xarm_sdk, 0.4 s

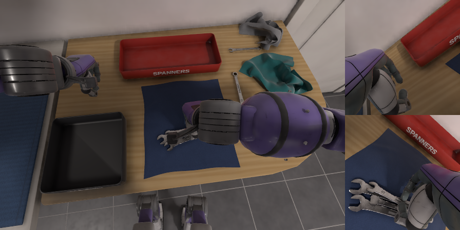R 322 -53 18, -21 -3 -98, 96 16 -21, 1, tips 18 35 106, 19 56 108, 6 45 63, -11 43 56. L 431 215 87, 0 0 -100, -100 -5 0, 6, tips 18 -32 107, 18 -62 108, 6 -44 74, -10 -40 66. Base. Head 0 66. Camera 159 0 496, 41 0 -91, 0 -100 0
right.set_servo_cartesian([322.4, -53.4, 18.0, -167.9, -0.1, 99.5])
right.set_gripper_position(8)
right.move_thumb(18.2, 34.6, 106.3)
right.move_index(19.2, 56.2, 107.8)
right.move_middle(6.2, 45.0, 62.8)
right.move_ring(-10.7, 42.9, 55.6)
left.set_servo_cartesian([431.5, 215.1, 87.4, 179.8, 0.1, -87.0])
left.set_gripper_position(51)
left.move_thumb(17.6, -32.1, 106.6)
left.move_index(17.9, -62.0, 107.5)
left.move_middle(6.5, -43.7, 74.2)
left.move_ring(-10.0, -40.5, 65.8)
base.move(0.0, 0.0, 0.0)
head.move(0.0, 66.0)

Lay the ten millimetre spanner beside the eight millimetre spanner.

right.set_servo_cartesian([325.4, -53.9, 14.8, -167.9, 0.0, 105.7])
right.set_gripper_position(0)
right.move_thumb(18.4, 39.9, 103.6)
right.move_index(19.8, 51.7, 105.4)
right.move_middle(6.3, 45.1, 62.7)
right.move_ring(-10.8, 43.0, 55.6)
left.set_servo_cartesian([431.2, 214.8, 87.3, 179.8, 0.1, -87.0])
left.move_thumb(17.7, -32.2, 106.6)
left.move_index(17.9, -61.9, 107.4)
left.move_middle(5.7, -44.0, 73.7)
left.move_ring(-10.0, -40.8, 65.5)
base.move(-0.1, 0.0, 0.0)
head.move(0.0, 65.9)
